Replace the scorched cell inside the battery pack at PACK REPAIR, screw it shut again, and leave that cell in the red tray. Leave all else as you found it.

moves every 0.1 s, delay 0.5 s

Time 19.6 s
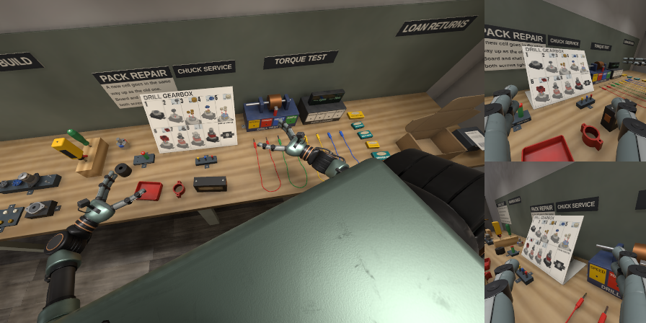C561 R530644367423507563563499578126t500425646i512574647m488574647e606602267 L392649313545507589589498455126t500575645i512426647m488426647e410617201

R500499499 L500499499
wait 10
R500497501502500498500
R498494505505501494500
R496489510508501490500
R495485514511502486500
R494482517514502483500
R493477519517503479500
R493472520520503476500
R494468520521503474500
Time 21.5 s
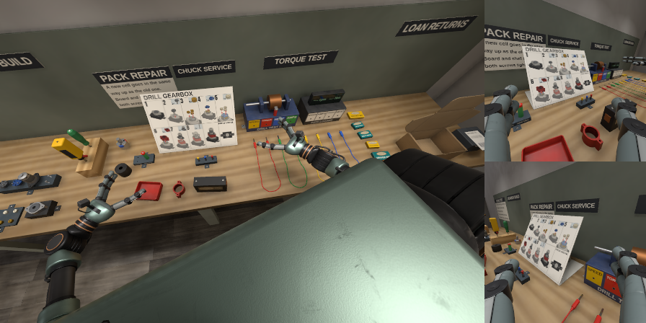C561 R530643368424509564564492577126t500425646i512574647m488574647e606602267 L392649313545507589589498455126t500575645i512426647m488426647e410617201

R495464519522504472500
R496459518523505470500
R498456516524506470500
R500454513523506469500
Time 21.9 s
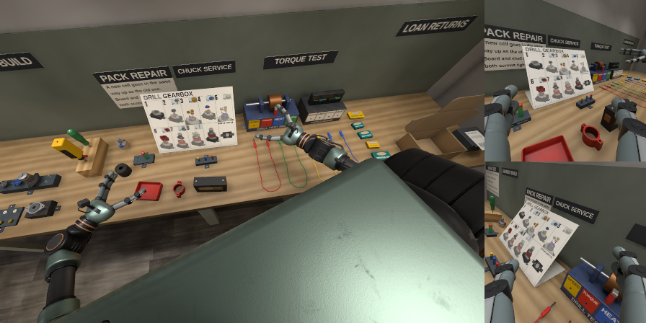C561 R527635376429514569559459569126t500425646i512574647m488574647e608600272 L392649313545507589589498455126t500575645i512426647m488426647e410617201

R501453509522507470500
R502454504521507471500
R504455501519507473500
R506459499517507476500
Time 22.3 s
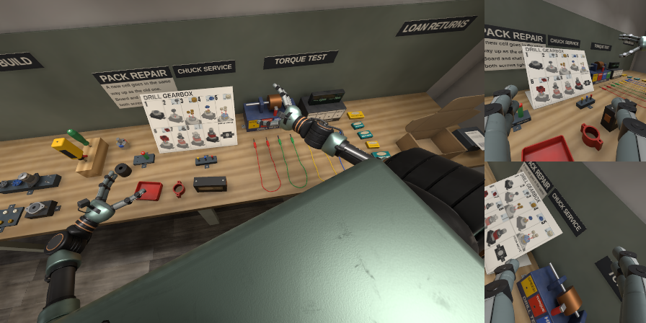C561 R525619385440518578537419546126t500425646i512574647m488574647e611596278 L392649313545507589589498455126t500575645i512426647m488426647e410617201

R506461497515507478500
R506467495512507482500
R505472494510506485500
R504478494508505489500
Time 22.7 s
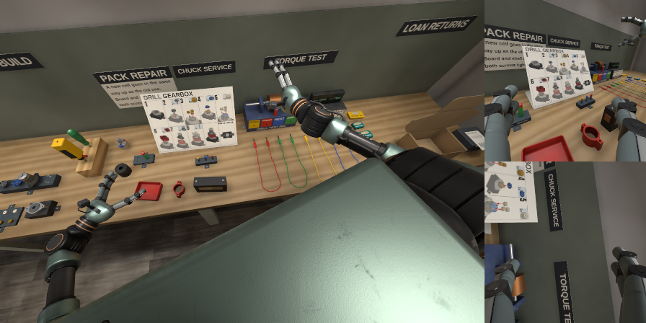C561 R526600389455514588499401516126t500425646i512574647m488574647e613590285 L392649313545507589589498455126t500575645i512426647m488426647e410617201

R503485496505504492500
R503492497503502496500
R502496498
hold
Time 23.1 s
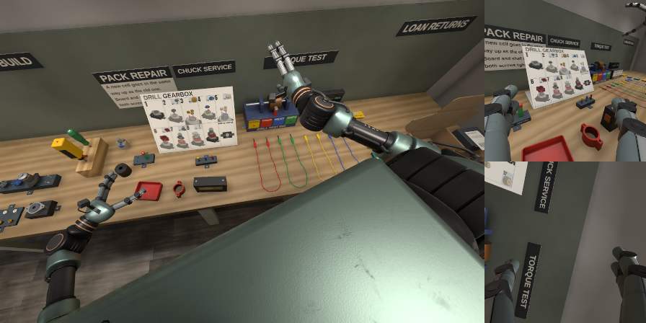C561 R528585388467508594470405497126t500425646i512574647m488574647e615585290 L392649313545507589589498455126t500575645i512426647m488426647e410617201

hold
hold
hold
hold
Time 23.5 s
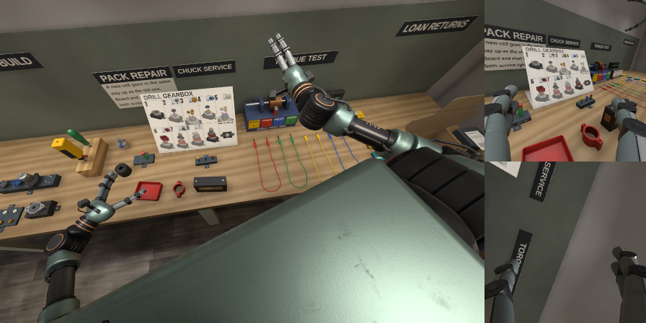C561 R530580387472505596460408493126t500425646i512574647m488574647e615584292 L392649313545507589589498455126t500575645i512426647m488426647e410617201

R501499497
hold
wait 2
R511507509497504494500 L489488499501507511500t500494500i500506500m500506500
R522517520494509488500 L476477500501514522500t500488500i500512500m500512500
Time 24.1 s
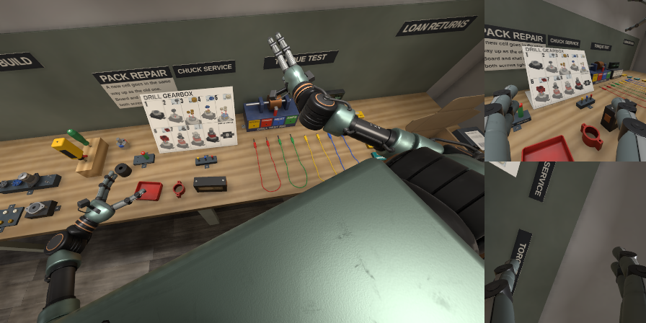C561 R530580387472504596461408493126t500425646i512574647m488574647e615583292 L392649313545507589589498455126t500575645i512426647m488426647e410617201

R527526526491511483500 L467470501501519528500t500488500i500512500m500512500
R527532527488510481500 L464468501501521531500t500490500i500511500m500511500
R525538525484507480500 L464465500502522533500t500493500i500511500m500511500
R521542521481503480500 L465465500502522533500t500495500i500511500m500511500
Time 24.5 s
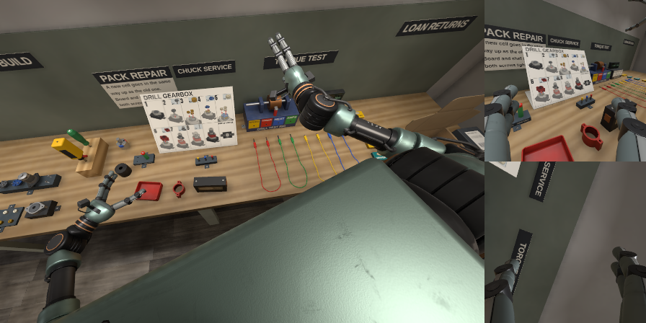C561 R530580387473505596460409493126t500425646i512574647m488574647e615582292 L392649312546508589589499454126t500575645i512426647m488426647e410617201

R512546515478497481500 L466465500501522532500t500495500i500511500m500511500
R502547509476492482500 L467465499501521532500t500494500i500511500m500511500
R489547504475485484500 L467464500502521532500t500492500i500511500m500511500
R478543500477479487500 L468467500502521532500t500492500i500504500m500504500
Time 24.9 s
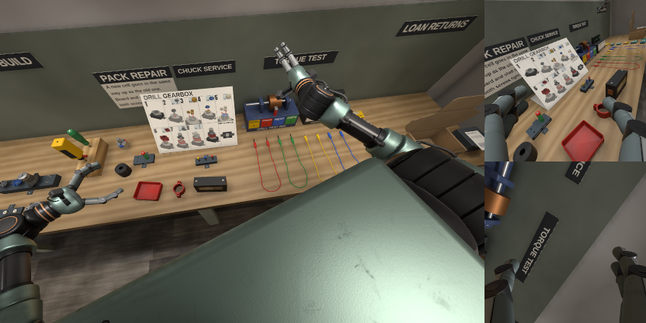C561 R542592398490524597439422513126t500425646i512574647m488574647e610589293 L379637313561529574566533432104t500561646i512441647m488441647e397609209

R468537495479474491500 L467466500501522533500t500491500i500505500m500505500
R461529491482472494500 L468467500501521532500t500491500
R455521488486469497500 L468465500502521533500t500501500
R453514487489468500500 L469466499502521533500t500492499i500510499m500510499
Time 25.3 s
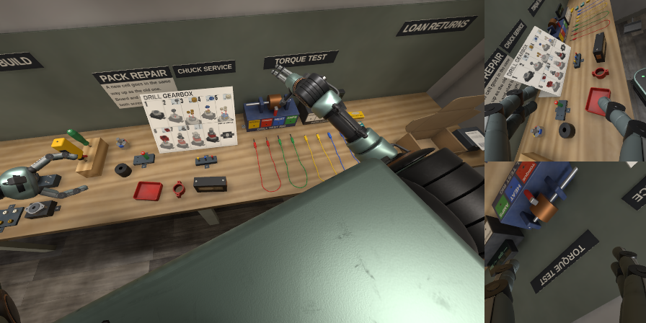C561 R545613404495556583419449530126t500425646i512574647m488574647e599599296 L364623312561557555519556420084t500555646i512454647m488454647e385597222

R453507485492467503500 L469467499501521532500t500497500i500501500m500501500
R452501484495467505500 L469467499501521532500t500490499i500506499m500506499
R452496483497468507500 L469467499501522533500t500499500i500496500m500496500
R453492482499469508500 L470469498502521531500t500501500
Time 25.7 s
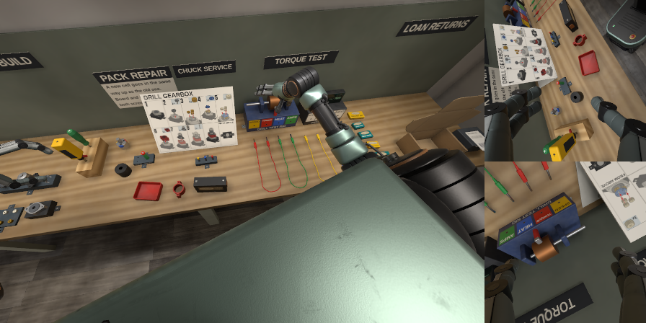C561 R530629401476578558406466508126t500425646i512574647m488574647e585606301 L349610312543581540467555423068t500544646i512459647m488459647e380585234

R453487481502469510500 L475474498502517527500
R454483480504469512500 L481480498501513521500
R456480480505471513500 L490489498500507511500
R458477480506471515500
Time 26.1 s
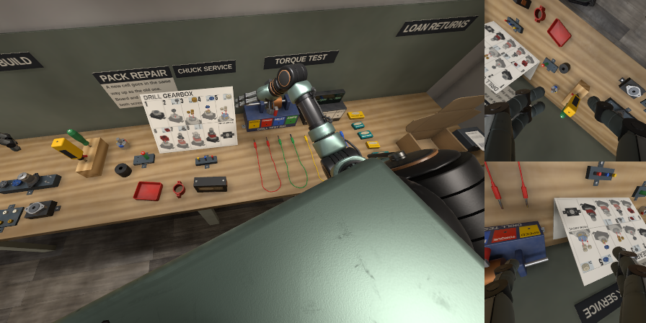C561 R511632396454582535412461473126t500425646i512574647m488574647e572608307 L337598312516593533429534439060t500540646i512464647m488464647e379577242

R460474479508472516500
R462472479509474517500 L501500499500500500500
R464469478510475518500
R466466477511475520500
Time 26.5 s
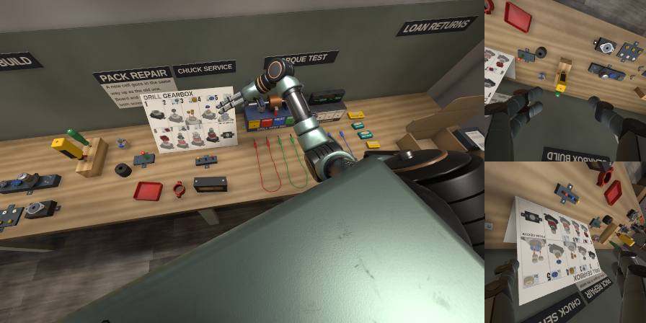C561 R488626387430571507443451434126t500425646i512574647m488574647e560608311 L325587312487593535408501462063t500541646i512461646m488461646e378575243

R468464476512476521500
R472465478511479521500
R478469481510482519500
R485476485508487515500
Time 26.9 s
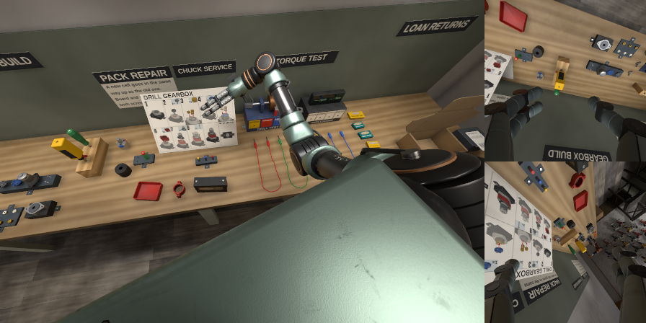C561 R471615377417554483485451414126t500425646i512574647m488574647e549605315 L324587312486593535407500462063t500541646i512461646m488461646e378575243

R492485491505493509500
R499494496
L503498499
hold
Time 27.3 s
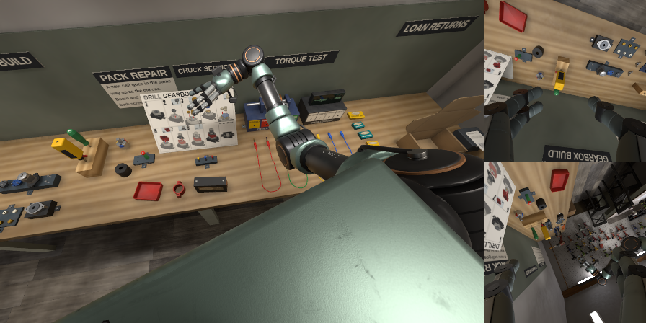C561 R457600368413533462528468409126t500425646i512574647m488574647e539601318 L324587312486593535407500462063t500541646i512461646m488461646e378575243

hold
hold
hold
R502499500 L502498498
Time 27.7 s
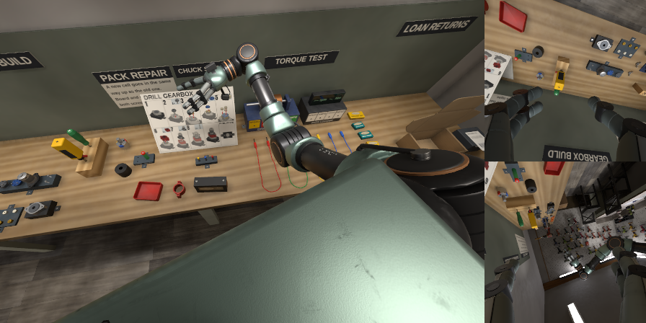C561 R454595364414526456539478411126t500425646i512574647m488574647e535599319 L324587312486593535407500462063t500541646i512461646m488461646e379575242

L503498498
R502499499500499500500
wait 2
B501504496
B504515486
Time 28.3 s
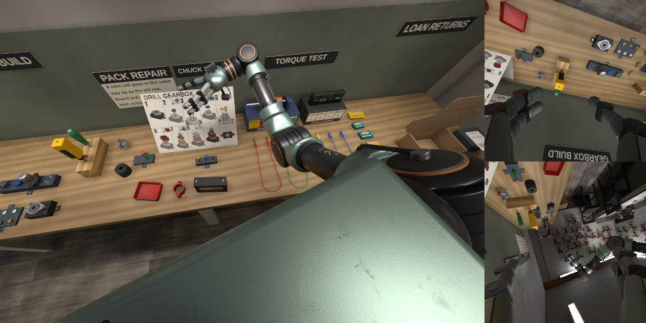C561 R454595365414526456539478411126t500425646i512574647m488574647e535599319 L324587312486593535407500462063t500541646i512461646m488461646e379575242

B508531471
B512544459
B515553451
B515553451
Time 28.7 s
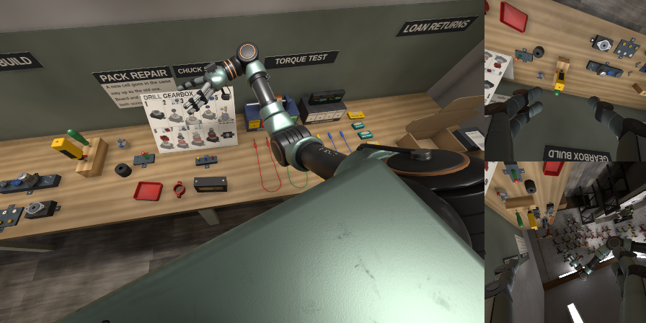C561 R454595365414526455540477411126t500425646i512574647m488574647e535599319 L325586312486593535407500462063t500541646i512461646m488461646e378575242

B513548455
B510537465
B506522478
hold
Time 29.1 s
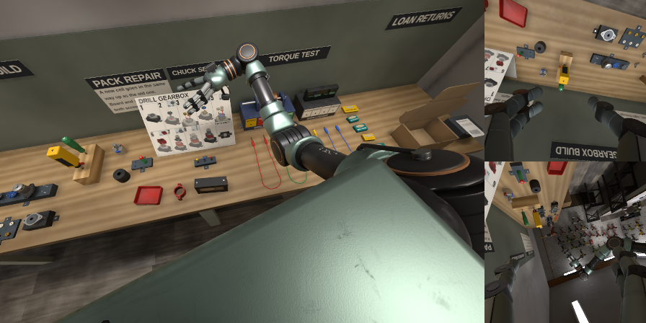C561 R453595365414525455540478411126t500425646i512574647m488574647e531599319 L324585312485593535407500462063t500541646i512461646m488461646e375575242

hold
hold
hold
hold
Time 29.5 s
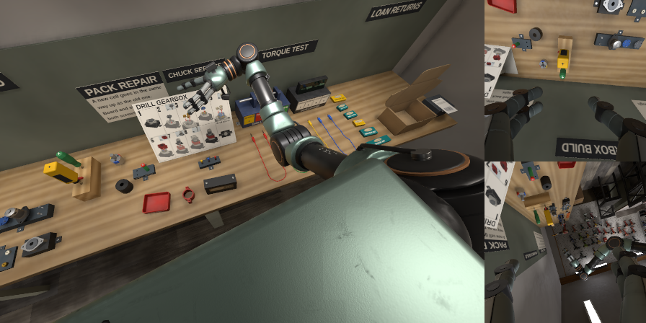C561 R455595365415527455540477411126t500425646i512574647m488574647e538599320 L325588312487593535407501462063t500541646i512461646m488461646e382575243

hold
hold
hold
hold
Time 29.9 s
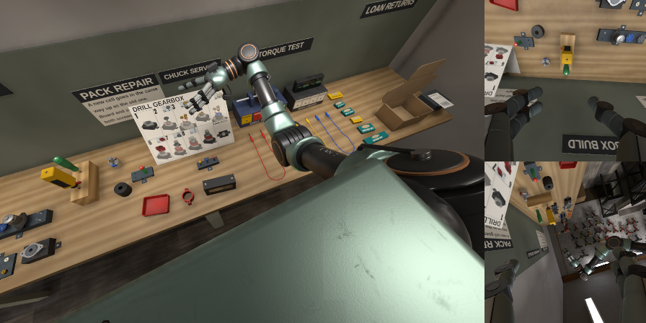C561 R454595365414526455540477411126t500425646i512574647m488574647e534599319 L325586312486593534407500462063t500541646i512461646m488461646e377576242

hold
hold
R500501499 L500502499
R499507499e498505502 L500507499e501506503
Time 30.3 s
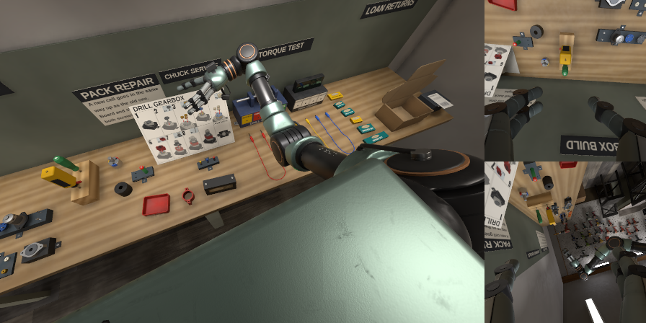C561 R454595365414526455540477411126t500425646i512574647m488574647e535599320 L325587312486593535407500462063t500541646i512461646m488461646e379575243

R500513499e498513502 L501513499e501514503
R502519499e499519502 L502519499e501520503
R502522499e499520501 L502522500e501521502
R502526499e499521500 L502525499e501523501
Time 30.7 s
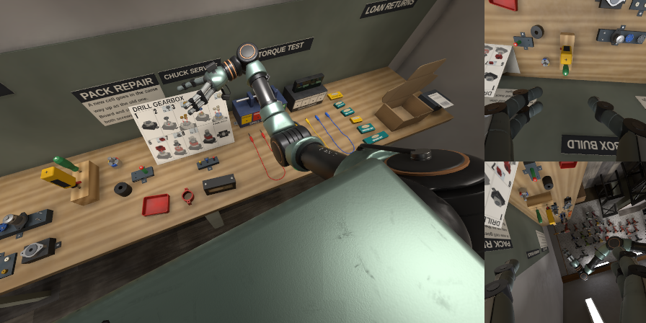C561 R454595365414526455540477411126t500425646i512574647m488574647e534599319 L324586312486593535407500462063t500541646i512461646m488461646e378575242

R502524499e499521501 L502523499e501523501
R501522499e499520501 L501521498e501522502
R501521499e499520502 L501521499e501521502
R501520499e499519501 L502520499e501520503
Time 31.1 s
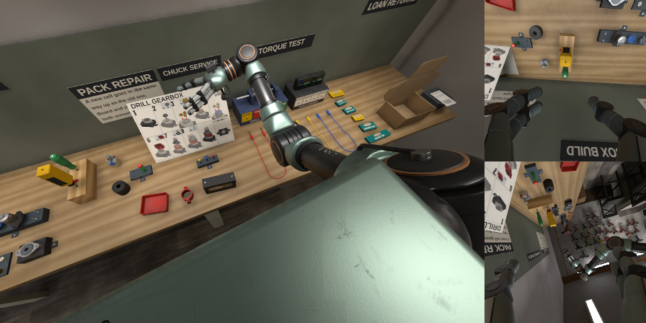C561 R454595365414526455540477411126t500425646i512574647m488574647e535599319 L325587312486593535407500462063t500541646i512461646m488461646e379576242

R502519499e499519502 L502519499e501520503
R502518499e499519502 L502518499e501519503
R501518499e499519502 L501518499e501519503
R501520499e498519502 L501520499e501520503
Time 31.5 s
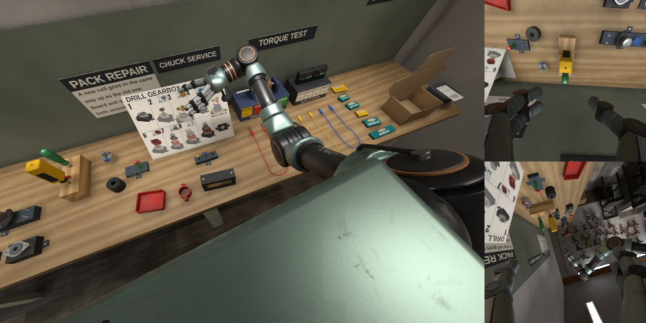C561 R454597365414526455540477411126t500425646i512574647m488574647e535599319 L325588312486593535407500462063t500541646i512461646m488461646e379576242

R501521499e499520501 L502521499e501521503
R501521499e499520501 L502521499e501521502
R502520499e499520501 L502520499e501520503
R502519499e499519502 L501518499e501519503
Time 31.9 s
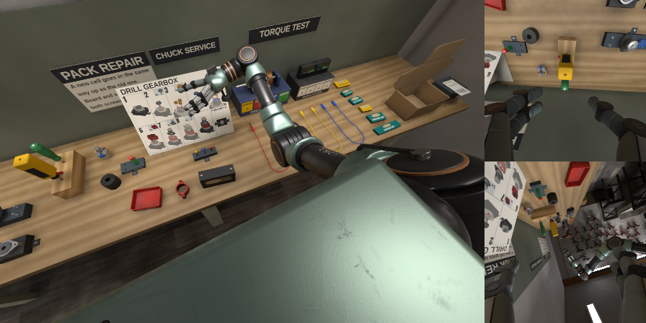C561 R454597365414526455540477411126t500425646i512574647m488574647e535599319 L325588312486593535407500462063t500541646i512461646m488461646e379576242

R502515499e499518502 L501514499e500517504
R501508499e498513503 L501508499e500511505
L502503499
hold
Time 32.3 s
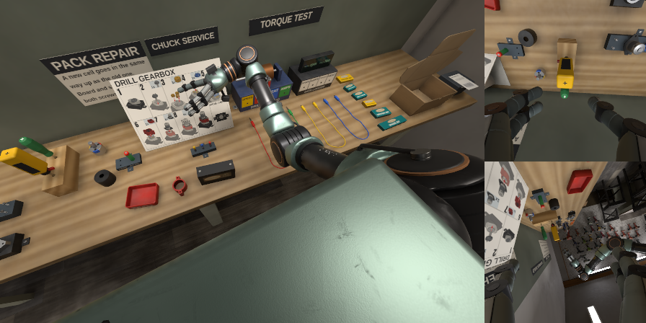C561 R454597365414526455540477411126t500425646i512574647m488574647e535599319 L325588312486593535407500462063t500541646i512461646m488461646e379576242

hold
hold
hold
Rt500506500i500494500m500494500 L499515505
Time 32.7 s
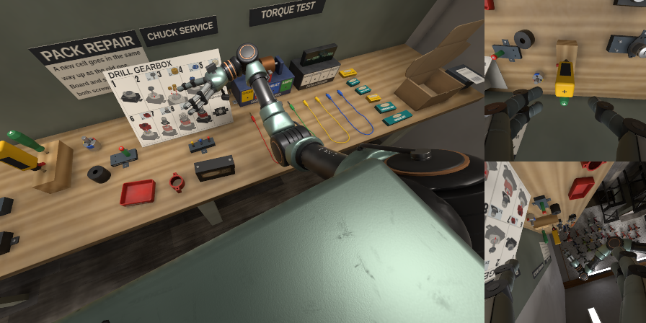C561 R454595365414526455540477411126t500425646i512574647m488574647e535599319 L324586312486593535407500462063t500541646i512461646m488461646e378575242

R501500499t500512500i500488500m500488500 L497531511
Ri500489500m500489500 L497536512500501500500
Rt500510499i500490499m500490499 L497531511
Rt500507500i500489500m500489500 L498527509
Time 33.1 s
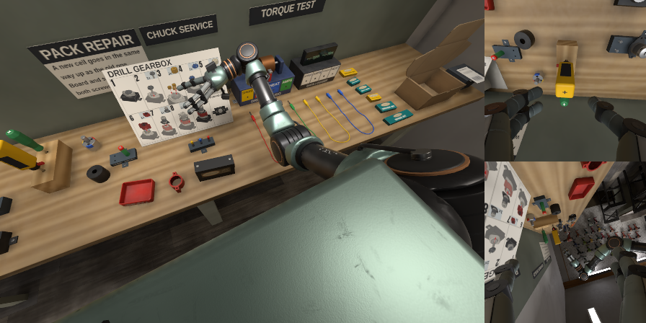C561 R454595365414526455540478411126t500425646i512574647m488574647e534599320 L325586312486593535407500462063t500541646i512461646m488461646e378575243

Rt500506500i500489500m500489500 L498524508
Rt500506500i500489500m500489500 L498522508
Rt500506500i500496500m500496500 L498519507
Rt500507500i500496500m500496500 L500511504
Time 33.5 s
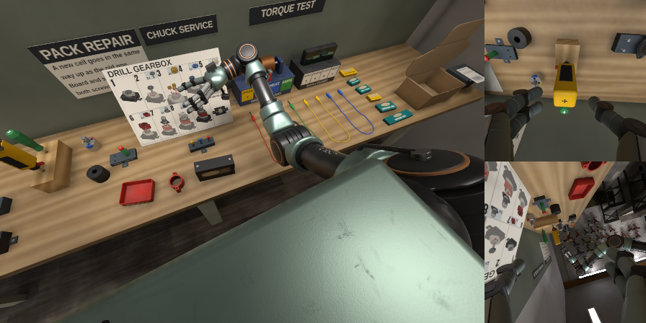C561 R454595365414526455540477411111t500435646i512563647m488563647e534599319 L323596316487593535407500463063t500541646i512461646m488461646e380578244

Rt500501500i500499500m500499500 L501503501
Rt500504501i500492500m500492500
Rt500501500i500499500m500499500
Rt500503500i500498500m500498500
